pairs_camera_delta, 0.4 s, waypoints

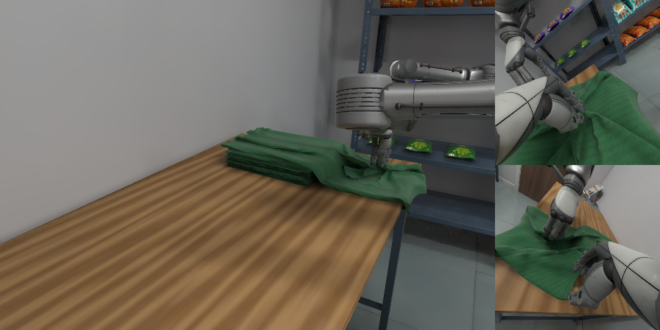R 438 -111 1349, -3 94 33, -78 19 -60, 41, tips 14 22 134, 25 79 135, 6 80 135, -11 81 132. L 420 -4 1194, 2 92 39, -45 36 -82, 0, tips 18 -48 132, 26 -61 135, 6 -61 134, -11 -56 131. Base. Camera 475, 0 -93 -36

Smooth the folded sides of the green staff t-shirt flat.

R: grip=+1 thumb thumb_x=+0 thumb_y=-1 thumb_z=+0 index index_x=+0 index_y=-1 index_z=+0 middle middle_x=+0 middle_y=+0 middle_z=+0 ring ring_x=+0 ring_y=+0 ring_z=+0 | L: position x=+0 y=-2 z=-1 rotation rx=-0.1 ry=+4.5 rz=+1.8 thumb thumb_x=+1 thumb_y=-11 thumb_z=-5 index index_x=-2 index_y=+11 index_z=-4 middle middle_x=+0 middle_y=+2 middle_z=-1 ring ring_x=+0 ring_y=+0 ring_z=+0
